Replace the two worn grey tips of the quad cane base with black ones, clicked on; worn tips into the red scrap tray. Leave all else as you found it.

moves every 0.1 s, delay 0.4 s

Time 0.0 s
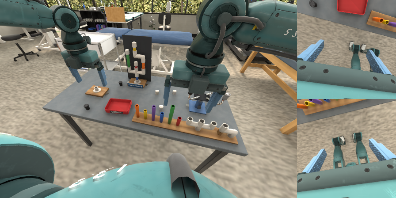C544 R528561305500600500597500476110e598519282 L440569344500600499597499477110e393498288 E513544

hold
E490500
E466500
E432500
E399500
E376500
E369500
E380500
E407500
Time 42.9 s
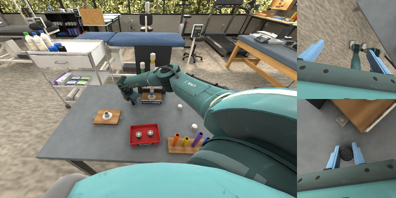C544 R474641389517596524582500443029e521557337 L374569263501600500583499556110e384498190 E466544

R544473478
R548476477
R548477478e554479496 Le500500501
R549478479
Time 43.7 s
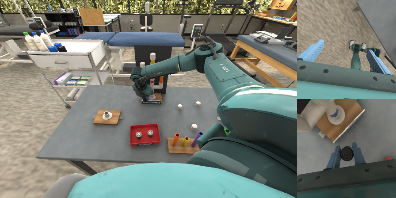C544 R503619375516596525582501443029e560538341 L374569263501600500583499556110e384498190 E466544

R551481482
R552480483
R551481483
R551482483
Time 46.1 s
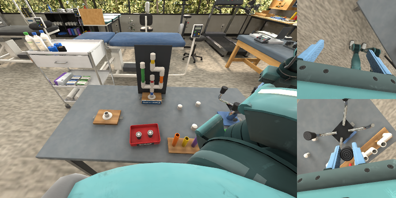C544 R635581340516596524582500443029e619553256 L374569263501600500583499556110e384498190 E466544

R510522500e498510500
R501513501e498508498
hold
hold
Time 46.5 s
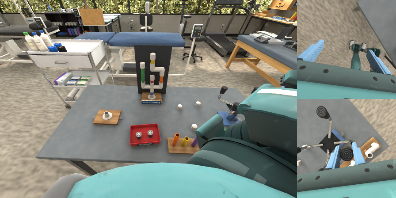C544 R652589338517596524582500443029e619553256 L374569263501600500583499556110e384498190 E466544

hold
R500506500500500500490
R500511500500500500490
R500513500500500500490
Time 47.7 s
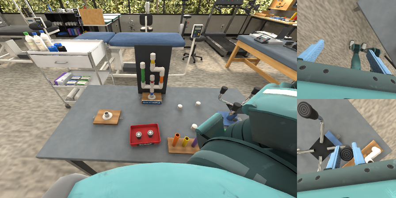C544 R653599338518595525582500443029e619558255 L374569263501600500583499556110e384498191 E466544

hold
hold
R500506500
R499501500
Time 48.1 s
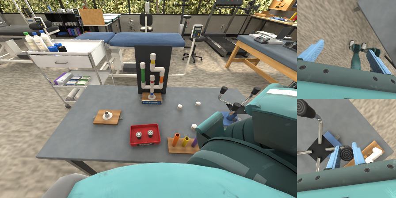C544 R653602339518595525582499443029e619559255 L375569263501600500583499556110e384498191 E466544

R499498500
R499497500
hold
hold
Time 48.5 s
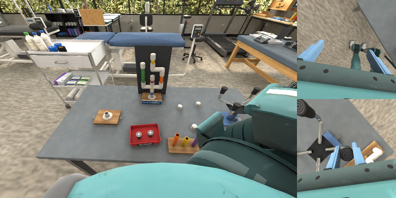C544 R653601338518595524582500443029e618558254 L374569263501600500583499556110e384498190 E466544

R500499500
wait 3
R500500500
hold
hold
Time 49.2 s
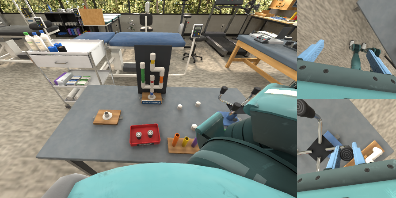C544 R653602338517596524582500443029e618558255 L374569263501600500583499556110e384498190 E466544

hold
R500500500500500500517
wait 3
R500498500
R500491500
R498481500500500500529
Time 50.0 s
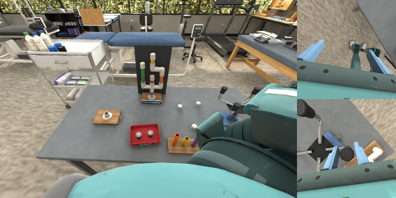C544 R653601338517596524582500443046e618558255 L374569263501600500583499556110e384498190 E466544

R496469498e502491500
R492461495e502490499
R483462488e500492490
R475469483e499493486
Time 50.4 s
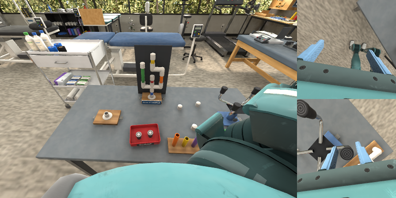C544 R653598338517595524582500443048e619556255 L374569263501600500583499556110e384498190 E466544

R478480484e498497486
R485489490
R493496496
hold
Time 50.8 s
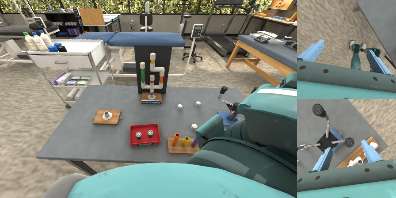C544 R645581333517595524582500443075e619553251 L374569263501600500583499556110e384498191 E466544

hold
hold
hold
hold
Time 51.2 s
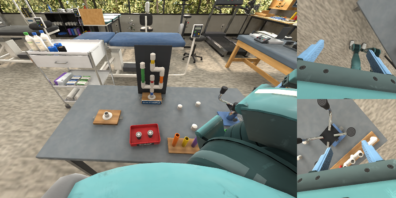C544 R642579331517595524582500443075e618552249 L374569263501600500583499556110e384498190 E466544

hold
hold
hold
hold
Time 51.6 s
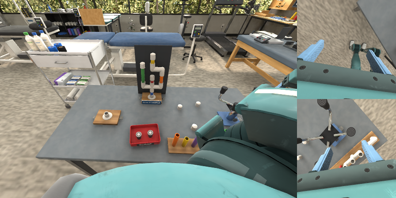C544 R642580331517596524582500443075e618552249 L374569263501600500583499556110e384498190 E466544

hold
hold
hold
hold
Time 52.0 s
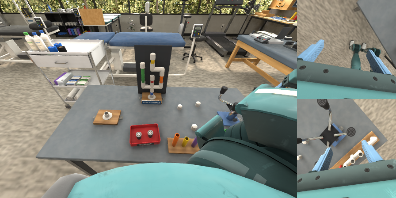C544 R642580331517596524582500443075e618552249 L374569263501600500583499556110e384498190 E466544

done
